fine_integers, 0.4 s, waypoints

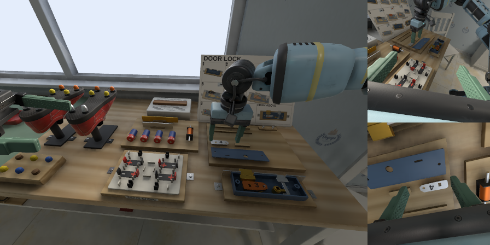R 565 -231 72, 3 0 -100, 31 95 0, 77. L 495 168 250, 1 -96 -26, -100 -1 1, 110. Base. Camera 242 -19 398, 79 -18 -59, -22 -98 0
56518,-23087,7153,4830,30747,1,7672,49508,16818,25004,14142,-13931,10733,11000,0,0,0

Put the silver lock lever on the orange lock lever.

57937,-22872,5819,4856,31002,-29,7672,49506,16834,25002,14135,-13925,10735,11000,-13,-8,-1
